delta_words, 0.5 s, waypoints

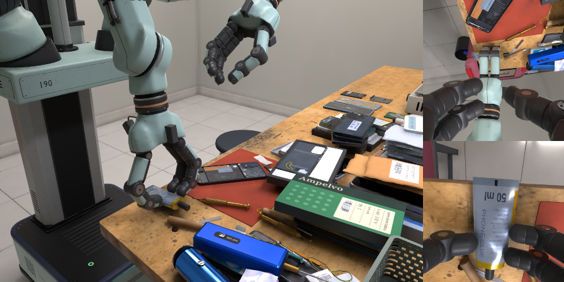R -81 382 576, 13 99 -11, 64 0 77, 30, tips 0 -29 159, 15 26 160, -15 23 160. L 32 167 719, -45 70 -55, 73 -6 -68, 24, tips 0 24 177, 15 -22 178, -15 -23 178. Camera 399, 0 41 91, 100 -1 0

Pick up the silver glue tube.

R right 4 up 38 away 6 tipnear 4 ccw 7 tipright 5 close 15t500506498i500495499m500494498 L right 0t500500500i500501500m500500500
